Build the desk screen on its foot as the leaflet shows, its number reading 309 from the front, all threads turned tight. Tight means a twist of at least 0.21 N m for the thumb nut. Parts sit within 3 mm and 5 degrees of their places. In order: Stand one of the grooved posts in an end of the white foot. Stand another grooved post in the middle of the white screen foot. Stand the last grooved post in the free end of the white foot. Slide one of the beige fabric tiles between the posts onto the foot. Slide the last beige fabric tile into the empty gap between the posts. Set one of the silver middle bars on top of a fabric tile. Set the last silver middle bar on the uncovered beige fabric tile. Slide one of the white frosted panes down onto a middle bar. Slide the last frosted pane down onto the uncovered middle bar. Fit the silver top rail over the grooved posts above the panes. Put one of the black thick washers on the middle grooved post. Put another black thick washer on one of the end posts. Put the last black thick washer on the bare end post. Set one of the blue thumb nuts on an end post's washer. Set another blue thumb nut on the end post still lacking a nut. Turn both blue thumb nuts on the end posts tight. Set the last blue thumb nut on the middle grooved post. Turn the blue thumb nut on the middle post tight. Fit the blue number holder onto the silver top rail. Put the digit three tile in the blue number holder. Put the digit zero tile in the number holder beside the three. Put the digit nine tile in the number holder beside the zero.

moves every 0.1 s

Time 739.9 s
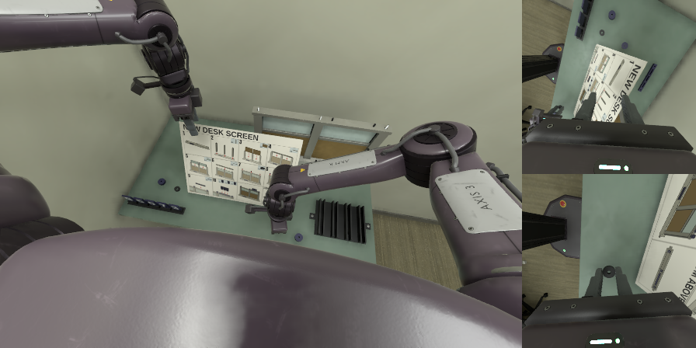C561 R514681302500600500495500600023e574572301 L448620355500600499484501599046e400526305

R512452524500504500500e519468503 L472541481501489500500
R513450525500504500500e518468501 L470542481501489500500
R513449525500504500500e516467500 L469542481500488500500e479530487
R514449526500505500500e514468498 L469542483500488500500e478535484
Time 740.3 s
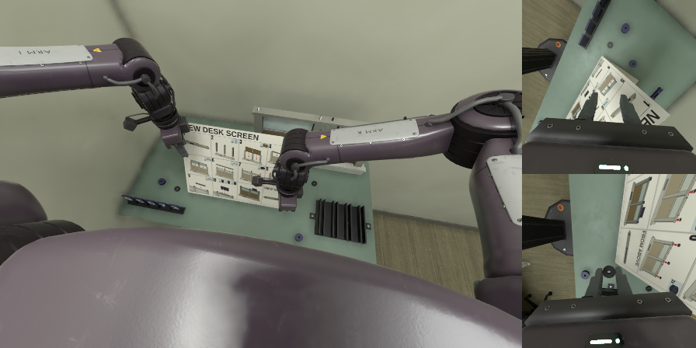C561 R519659314500600500501500600023e582557301 L434638348501600500467501594040e390537299

R514450527499505500500e512470497 L468543484500488500500e481533483
R515453529499505500500e509472496 L470544486500489500500e487528487
R517455532500506499500e505464496 L473546488501490501500e493523493
R519458534500507499500e502466496 L475547490501491501500
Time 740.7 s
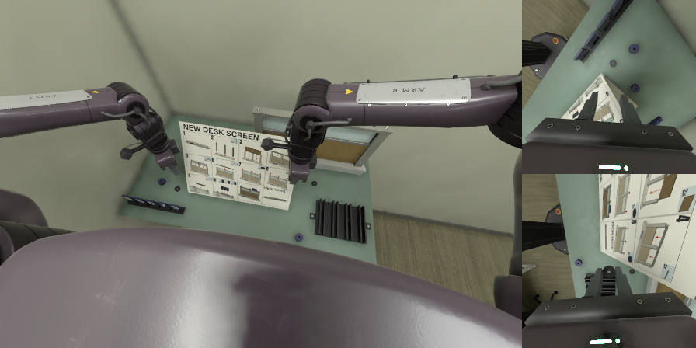C561 R526638328500600500510500600023e587542300 L422659342500600500452500588040e384549292

R521461537500508500500e498469496 L477547492501492500500e501518501
R521463538500509500500e494470496 L480543493501494500500e503519501
R521463540500509500500e491477498 L483538493500495500500
R520468541500508500500e487485501 L488526495500496500500
